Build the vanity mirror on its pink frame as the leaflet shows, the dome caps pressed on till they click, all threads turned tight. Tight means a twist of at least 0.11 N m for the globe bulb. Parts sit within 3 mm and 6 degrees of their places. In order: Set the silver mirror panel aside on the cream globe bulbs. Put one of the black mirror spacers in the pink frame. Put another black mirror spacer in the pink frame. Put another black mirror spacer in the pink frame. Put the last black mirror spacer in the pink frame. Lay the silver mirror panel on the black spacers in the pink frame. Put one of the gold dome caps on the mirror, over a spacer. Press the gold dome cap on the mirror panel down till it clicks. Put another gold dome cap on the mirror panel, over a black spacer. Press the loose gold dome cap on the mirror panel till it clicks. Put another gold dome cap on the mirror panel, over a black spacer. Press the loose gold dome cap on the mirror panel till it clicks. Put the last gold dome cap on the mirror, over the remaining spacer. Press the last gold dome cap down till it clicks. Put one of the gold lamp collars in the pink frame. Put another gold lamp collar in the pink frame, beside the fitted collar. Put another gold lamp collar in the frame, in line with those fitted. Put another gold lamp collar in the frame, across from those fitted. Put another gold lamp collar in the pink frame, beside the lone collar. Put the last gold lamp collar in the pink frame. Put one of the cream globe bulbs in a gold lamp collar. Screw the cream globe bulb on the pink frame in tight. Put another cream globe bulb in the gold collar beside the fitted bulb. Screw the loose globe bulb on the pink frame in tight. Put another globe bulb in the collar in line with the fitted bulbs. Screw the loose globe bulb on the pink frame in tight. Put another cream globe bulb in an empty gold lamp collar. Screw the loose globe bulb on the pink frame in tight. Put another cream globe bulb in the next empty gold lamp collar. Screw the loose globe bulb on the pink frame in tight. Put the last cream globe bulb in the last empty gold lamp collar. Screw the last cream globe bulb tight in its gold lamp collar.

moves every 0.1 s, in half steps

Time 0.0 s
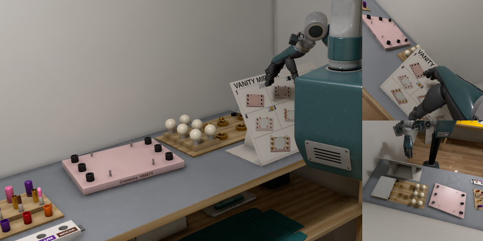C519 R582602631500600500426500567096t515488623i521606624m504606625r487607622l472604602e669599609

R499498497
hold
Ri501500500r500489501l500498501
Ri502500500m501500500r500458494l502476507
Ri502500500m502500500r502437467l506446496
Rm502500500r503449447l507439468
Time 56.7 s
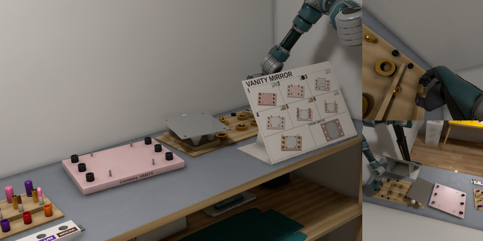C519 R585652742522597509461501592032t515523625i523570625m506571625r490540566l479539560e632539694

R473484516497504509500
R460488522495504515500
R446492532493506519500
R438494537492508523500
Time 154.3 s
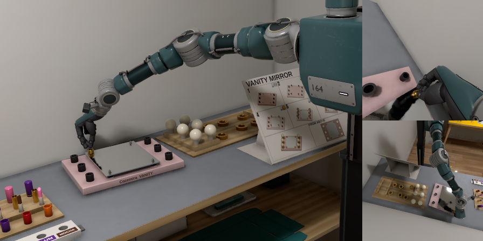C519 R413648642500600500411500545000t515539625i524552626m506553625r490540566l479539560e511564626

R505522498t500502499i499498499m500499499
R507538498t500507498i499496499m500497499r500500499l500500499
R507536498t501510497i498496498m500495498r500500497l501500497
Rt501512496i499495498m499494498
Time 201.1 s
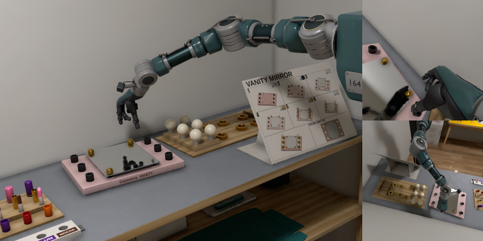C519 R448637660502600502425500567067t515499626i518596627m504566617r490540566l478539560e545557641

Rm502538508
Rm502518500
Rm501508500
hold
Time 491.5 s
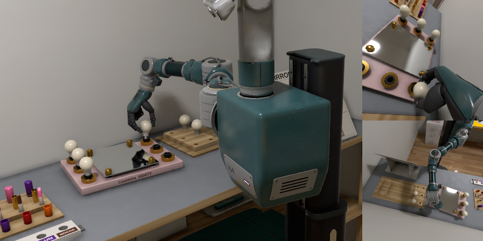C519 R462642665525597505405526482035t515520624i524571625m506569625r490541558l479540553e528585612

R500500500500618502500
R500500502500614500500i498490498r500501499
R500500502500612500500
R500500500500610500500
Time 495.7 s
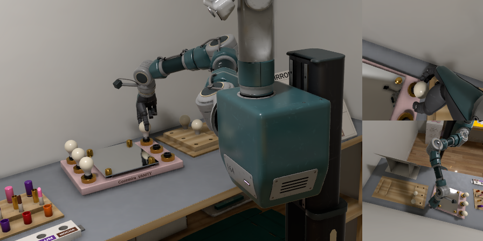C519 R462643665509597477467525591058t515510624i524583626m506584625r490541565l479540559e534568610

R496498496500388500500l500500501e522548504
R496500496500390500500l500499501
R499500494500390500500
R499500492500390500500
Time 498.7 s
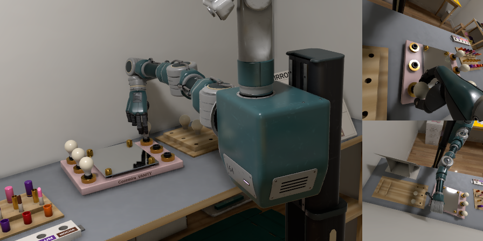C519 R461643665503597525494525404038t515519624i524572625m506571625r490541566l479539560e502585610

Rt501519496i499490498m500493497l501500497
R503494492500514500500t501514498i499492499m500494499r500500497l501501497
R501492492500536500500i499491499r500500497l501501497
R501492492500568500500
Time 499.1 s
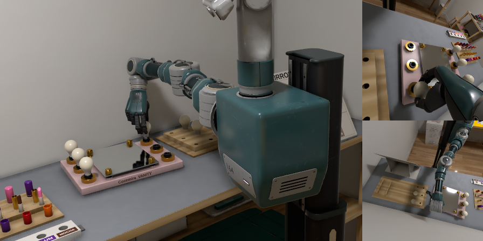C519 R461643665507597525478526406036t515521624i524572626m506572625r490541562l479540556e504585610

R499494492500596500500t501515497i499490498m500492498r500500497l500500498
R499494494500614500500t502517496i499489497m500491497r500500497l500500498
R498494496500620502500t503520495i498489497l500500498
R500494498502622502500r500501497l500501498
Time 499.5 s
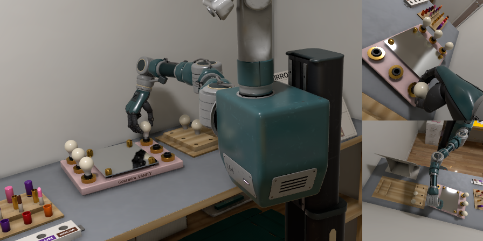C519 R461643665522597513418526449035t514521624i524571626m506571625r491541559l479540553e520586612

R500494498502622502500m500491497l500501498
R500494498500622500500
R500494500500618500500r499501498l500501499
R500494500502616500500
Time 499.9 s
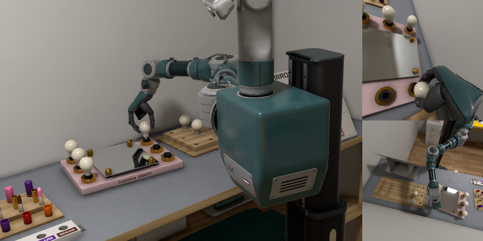C519 R462643665526597495405526517035t514521624i524571626m506571625r490542557l478541552e535582612

R502494500502614500500
R502494500502612500500
R502494500502610500500
R502494498502612500500
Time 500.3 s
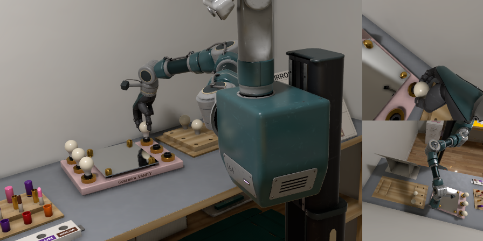C519 R462643664512597478452525584035t515521624i524572626m506572625r490542556l478542551e538572611

R504494498500616500500
R504494498500620500500
R504494498500622498500
R504494496500622498500
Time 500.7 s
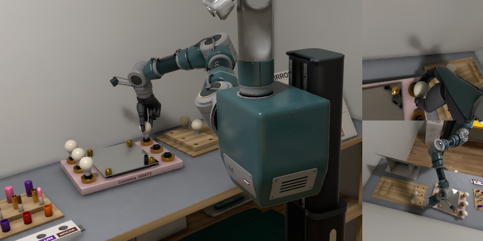C519 R462643664494597475520525595035t515522624i524572626m506572625r490542556l478542551e530566610

R504494496500622498500
R505494494500622498500
R505494494500622498500
R505494492500622498500
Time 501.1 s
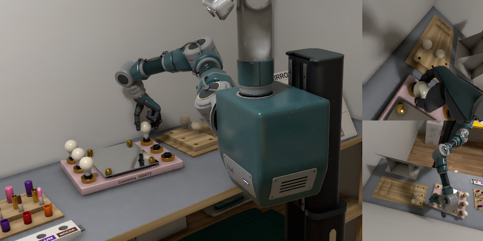C519 R462643665478597488584525548035t515521624i524572626m506572625r490542556l478542551e518569611

R505494492500622498500t502515497i499489498m500491497r500501500
R505494492500618500500t502517496i499488497m500490496
R503494492500604500500t502518495
R503494492500582500500t502516497i498489498m499492497
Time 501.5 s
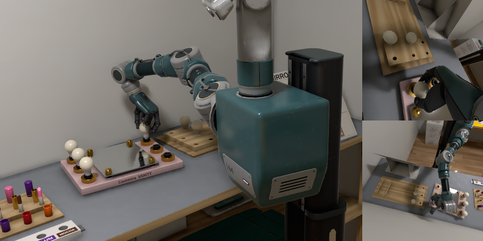C519 R462643665477597508593524472035t516521624i524571626m507571625r490543556l478542551e507575610

R503494494500546500500t501513498i498491499m499493498l500500499
hold
R505494494t501513497i499491498
hold
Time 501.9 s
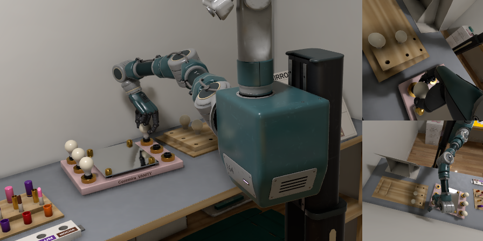C519 R462643665479597512585524454036t516520625i524571626m506571625r490543556l478542550e505577610

hold
Rt501515497
Rt500507499i499496499m500497499
Rt500499500i500501500m500501500
R502494496500498500500
R502494496500494500500t500498500i500501500m500502500
R502496496500482500500t500498500i500502500m500502500
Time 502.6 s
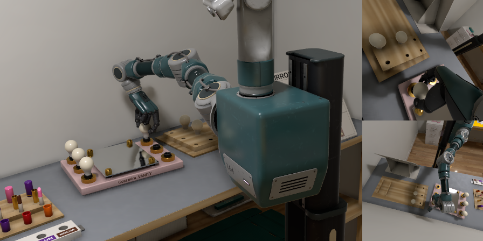C519 R462643665479597512586524455039t516518625i524573626m506572625r490543556l478542550e505577610

R502498498500466500500t500497500i500503500m500503500
R502500500500432500500t500493500i500510500m500508500r500500503l500499501e518496504
R502500502502402500500t499493500i500510500m500509500r500499504l501498505
R502498502502384500500t499495500r500496505l501498504
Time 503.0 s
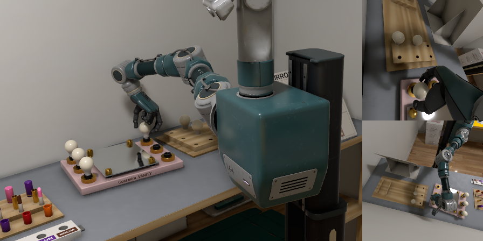C519 R462643665476597502597524496054t516512625i524581626m506580626r490543558l478541552e511574611

R502498500500382500500i500502500r500498505l501499506
R500498500500382500500m501501500r500500504
R498498502500382500500r500501503l500499504
R496498502500380500500t500501500r500500502l500500502
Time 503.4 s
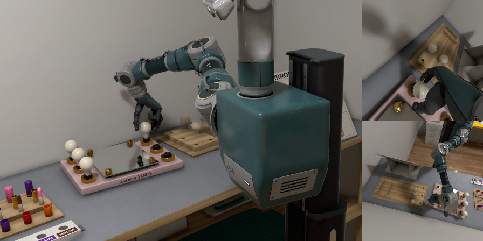C519 R462643665483597483569524569059t515510625i524584626m506583625r490541564l479539558e522568611

R496498500500380500500i500500499r500500502
R496498498500382500500r500499501e550506499
R496498498500382500500
R496500498500384500500
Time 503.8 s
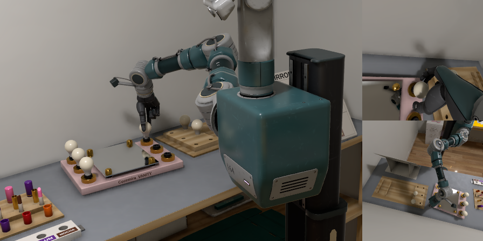C519 R462643664502597475495525597058t515510625i524583625m507583625r490540566l478539559e533568610

R496500496500386500500
R497498494500388502500
R497498494502390502500
R499498494502390500500
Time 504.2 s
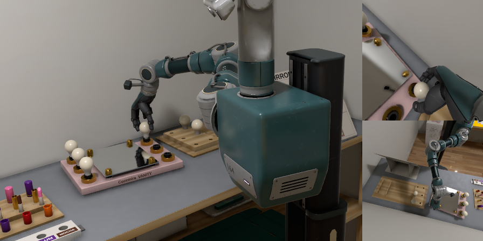C519 R462643664518597483428525565058t515510625i524583625m507583625r490540566l478539559e538574611

R497498494500390498500
R497498494500388500500
R499500492500384500500
R501500492502382500500
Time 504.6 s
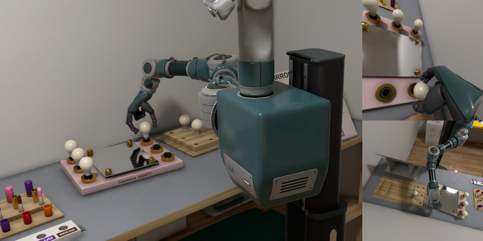C519 R462643664525597501403525496058t515510625i524583625m507583625r490540566l478539559e532583612

R501498492502380500500
R503498492500380500500
R503498492500380500500
R505498492500380500500
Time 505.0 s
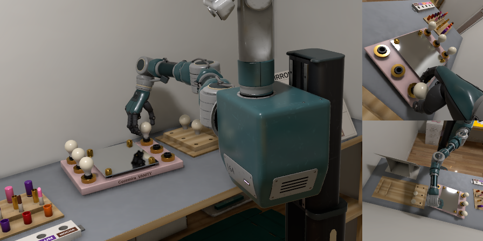C519 R462643665516597519438525426058t515510625i524583625m507583625r490540566l478539559e516586612

R507498493500380498500
R507498495502388498500
R507498495502404498500
R509498493500432498500
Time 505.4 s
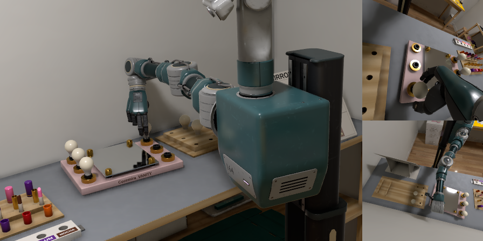C519 R461643665499597526507526404058t515510625i524583625m507583625r490540566l478539559e501585609

R507498493
R505498492500490500500
hold
hold
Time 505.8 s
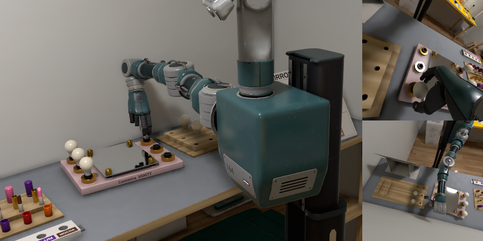C519 R461643665495597525521525406058t515510625i524583625m507583625r490540566l478539559e500585609

hold
hold
Rt500505500i500494500m500495500
hold
Rm500495500
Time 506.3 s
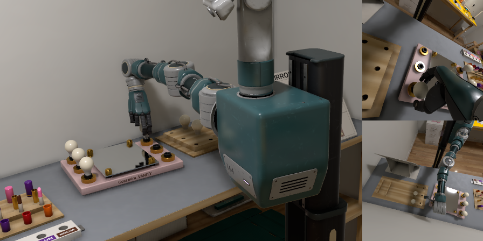C519 R462643665495597525521525406049t515514625i524578625m507579626r490540566l478539559e500585609

Rt500504500i500495500m500495500
Rt500504500i500495500m500495500
Rt500504500m500495500
Rt500504500i500496500m500494500
Rt500505500i499501500m500494500
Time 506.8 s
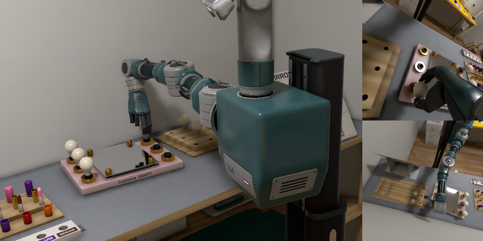C519 R462643665495597525521525406039t515519625i524574625m507572626r490540566l478539559e500585609

Rt500500499i499500500m500499499
Rt500508498i499496499m499496498
Rt501515497i499491499m499493497r500500497l501500498
hold
R503496492500512500500m500492498r500500497l501500497
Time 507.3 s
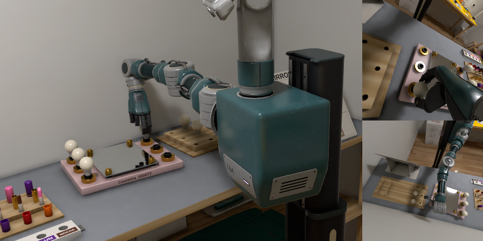C519 R462643665495597525521525406037t515521624i524573625m506572625r490540563l479540557e500585609

R503496492500534500500r500500497
R501496492500564500500m500491498l501500498
R501496492500592500500t501514497r500500497l500500498
R501498494500612500500t501515497i499492498l500500498
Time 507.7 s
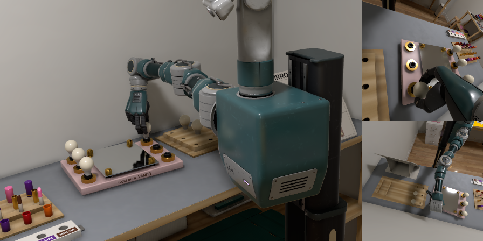C519 R462643665508597524473526407037t515520624i524573625m506571626r490540560l479540555e504585610

R501498494500620500500r500501497l500500498
R500496496500620500500t501518496i499492498m500491497l500501498
R500496498500620500500t502520495i499491498m500490496r500501498l500501498
R500498498500620500500r500501498
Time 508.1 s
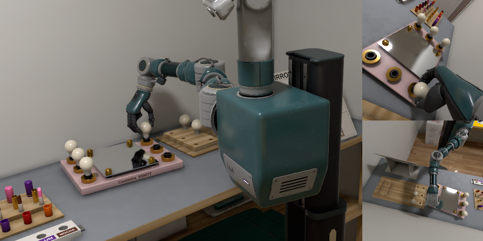C519 R462643665524597511413526458036t513521624i524572625m506571625r490541557l478541552e523585613

R500496498502620502500m500490497l500501499
R500496500502618502500r499501499l500501499
R502496500502614500500
R502498500500610500500
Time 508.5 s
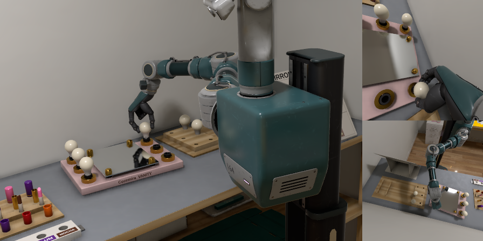C519 R462643665524597491409525534036t513521624i524573625m506572626r490541556l478542551e536581612

R502498498500608500500t504518496m500489496r500502499
R504498498502608500500
R504498498502608498500
R504498498500610498500e468468499
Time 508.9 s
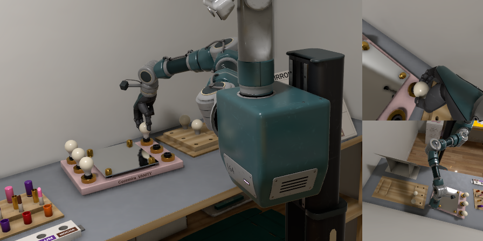C519 R462643664511597478457525587036t515522624i524573625m506572625r490543555l478542551e537570610

R504498496500614498500
R506498497500618498500
R506498497500620498500
R507498495500620498500
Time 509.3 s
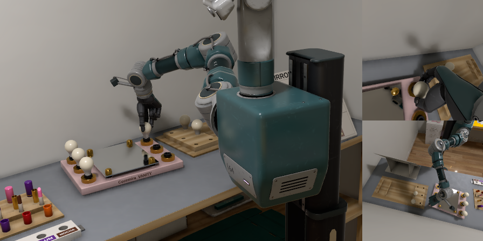C519 R462643664491597476534525591036t516522624i524573625m506572625r490543555l478542551e529566610

R505498494500620498500
R505498494500620498500
R505498494500620498500
R505498492500618498500
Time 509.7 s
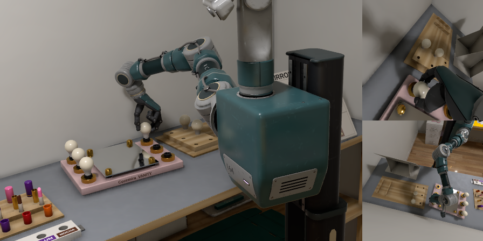C519 R462644665477597491590525536036t516521624i524573625m506572625r490543555l478542551e517569611

R505498492500618498500t499518496
R505498492500618500500
R503496492500604500500
R503496492500586498500
